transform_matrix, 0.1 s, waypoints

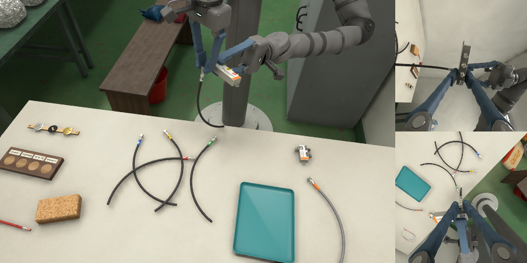R 661 -74 296, 4 -4 -100, -65 -76 0, 10. L 637 -43 280, 73 -64 25, -16 20 97, 16. Camera 1228 13 753, -61 -13 -78, -16 99 -4
right matrix: 0.760 -0.649 0.040 0.661 -0.648 -0.761 -0.038 -0.074 0.055 0.003 -0.998 0.296; gripper: 0.010
left matrix: 0.666 -0.159 0.729 0.637 0.744 0.205 -0.636 -0.043 -0.048 0.966 0.255 0.280; gripper: 0.016

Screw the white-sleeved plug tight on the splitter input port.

right matrix: 0.760 -0.649 0.038 0.661 -0.649 -0.761 -0.027 -0.075 0.047 -0.004 -0.999 0.296; gripper: 0.000
left matrix: 0.623 -0.268 0.735 0.637 0.774 0.076 -0.629 -0.043 0.112 0.960 0.255 0.283; gripper: 0.000
